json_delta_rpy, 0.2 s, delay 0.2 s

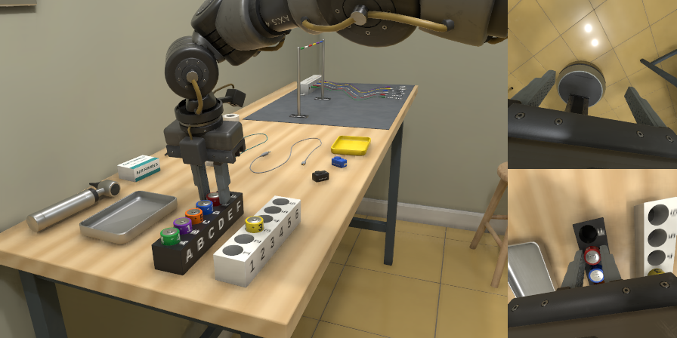R 416 -809 55, -12 -12 -99, -72 69 0, 25. L 527 -8 218, 0 0 -100, 0 -100 0, 110. Camera 581 -164 342, -32 -88 -35, -93 36 -4

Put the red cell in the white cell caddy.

{"right": {"position": {"x": 0.1, "y": -0.5, "z": 26.1}, "rotation": {"roll": 0.1, "pitch": 0.1, "yaw": -0.3}, "grip": 0.00}}
